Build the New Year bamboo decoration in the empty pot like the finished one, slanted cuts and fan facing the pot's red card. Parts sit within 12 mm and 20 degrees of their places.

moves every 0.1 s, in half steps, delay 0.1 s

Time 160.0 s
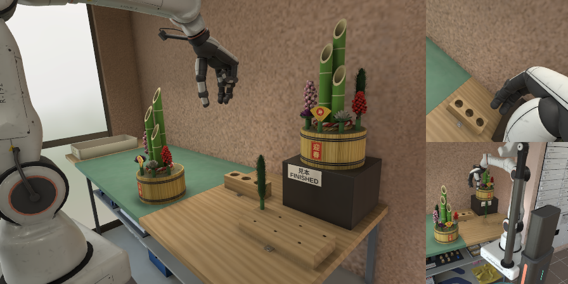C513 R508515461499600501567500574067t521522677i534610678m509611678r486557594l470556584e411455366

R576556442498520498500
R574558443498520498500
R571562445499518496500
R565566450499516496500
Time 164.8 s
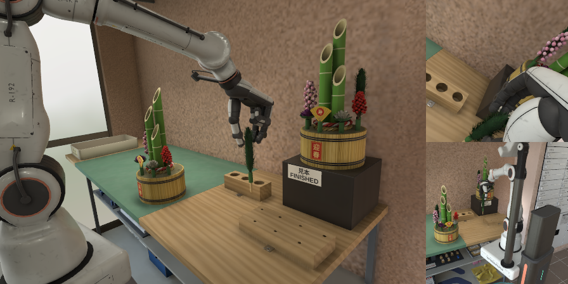C513 R528544447501600500579499561042t522536676i533600678m509599677r486560582l469559574e419455371

R422464562500478502500
R420468562502478502500
R420474562502478502500t500504500i500496500
R418474563502476502500
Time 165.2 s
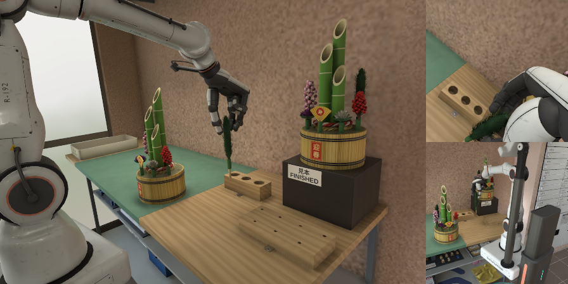C513 R512536460501600500569500572042t522536676i533600678m509599677r486560582l469559574e414455368

R419478565500476502500
R419480565502476502500t500506499i500496499m500498500
R417484565503476504500
R419486565503478504500
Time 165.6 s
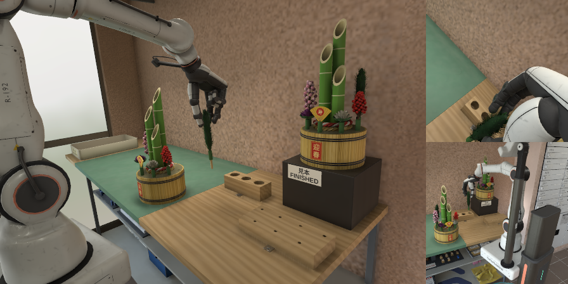C513 R495531474501600500555499583042t521535677i534599678m509598677r486560582l469559574e412455367

R417490567502478502500
R417496565502480502500
R420504560502482502500
R426512557503484504500
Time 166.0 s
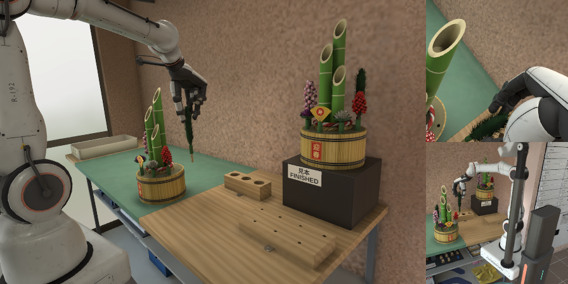C513 R477529488501600500541499591042t521535677i534599678m509598677r486560582l469559574e413455369

R440522547503486504500
R457532535502490502500
R476536518502494502500
R492534503
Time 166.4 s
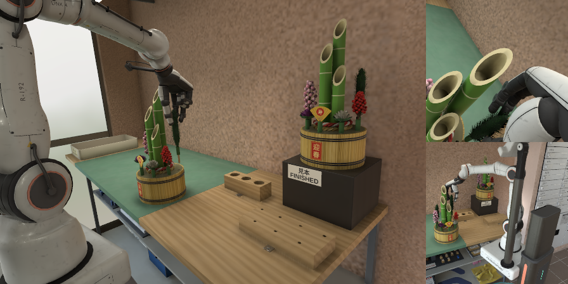C513 R464534499501600500532499595042t521536677i534599678m509598677r486560582l469559574e415455374

R500522498
R502508498
hold
hold
